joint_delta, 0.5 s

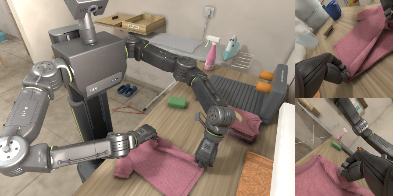R joints 71 47 -89 112 121 -31 -56, 416 0 44, -1 44 -90, -3 90 44, 0, tips 13 41 101, 18 46 105, 3 47 104, -11 43 103, -23 45 92. L joints 83 16 -87 51 103 -69 -49, 628 66 37, -3 20 -98, -17 96 21, 0, tips 14 -37 103, 18 -48 106, 3 -44 105, -11 -40 102, -23 -41 92. Torso joints 705. Base. Camera 769 -354 647, -56 55 -62, 70 71 0

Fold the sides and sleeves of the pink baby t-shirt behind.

R500486483492499517493501t502505497i499494497m501498499r500500500l500500500 L495506501502499502494500t501488495i499513495m500503499r500500500l500500500 B500500500
